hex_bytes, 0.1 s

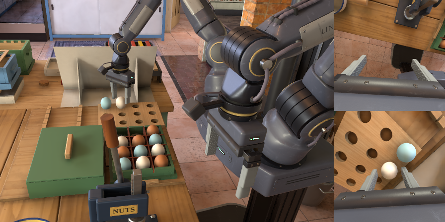R -152 565 1064, 0 100 0, -83 0 56, 58. L 132 362 425, 0 100 0, -33 0 94, 110. Base. Camera 631, 3 50 87, 100 -6 0

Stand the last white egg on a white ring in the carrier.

7FB801803800800800794800800800800800800000800800800
